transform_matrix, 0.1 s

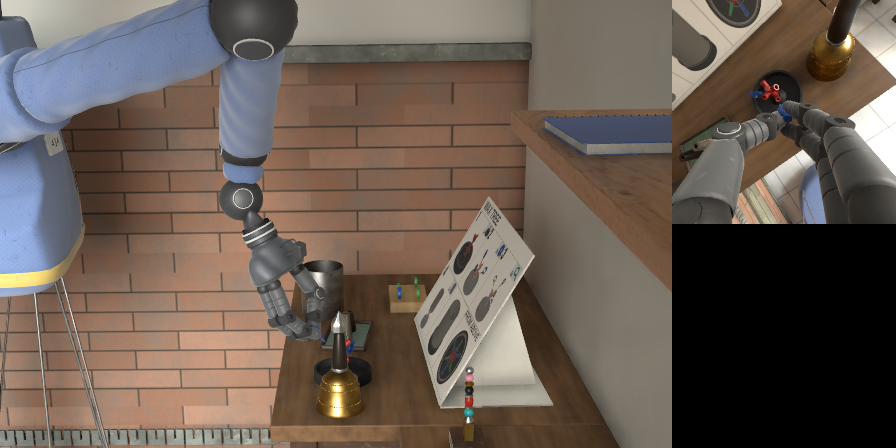R 611 -247 93, 43 -17 -89, -71 -67 -22, 0, tips 0 -7 176, 15 6 178, -15 5 177. Base. Camera 496 -1908 721, 10 96 -25, 99 -10 -1
matrix: 0.559 -0.708 0.432 0.611 -0.722 -0.672 -0.167 -0.247 0.408 -0.218 -0.886 0.093; gripper: 0.000; thumb: 0.000 -0.007 0.176; index: 0.015 0.006 0.178; middle: -0.015 0.005 0.177
base: 0.000 0.000 0.000

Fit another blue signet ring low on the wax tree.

matrix: 0.556 -0.706 0.438 0.616 -0.722 -0.672 -0.167 -0.248 0.412 -0.224 -0.883 0.079; thumb: 0.000 -0.001 0.174; index: 0.015 0.000 0.176; middle: -0.015 0.002 0.176
